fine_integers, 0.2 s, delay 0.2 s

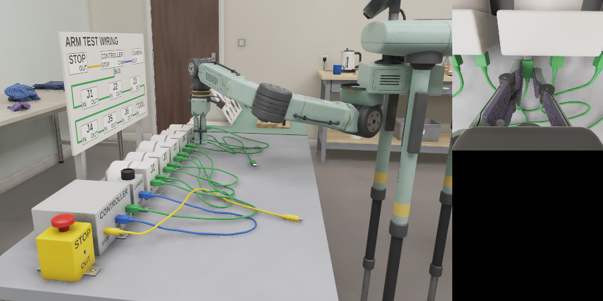R 753 -28 52, 1 0 -100, 1 -100 0, 15. Base. Camera 463 1280 398, 15 -95 -28, -99 -15 0
75304,-2767,5248,-31381,-95,-96,1489,0,0,0

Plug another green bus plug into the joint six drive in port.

76547,-2811,5267,-31383,-102,-125,4,1,13,1
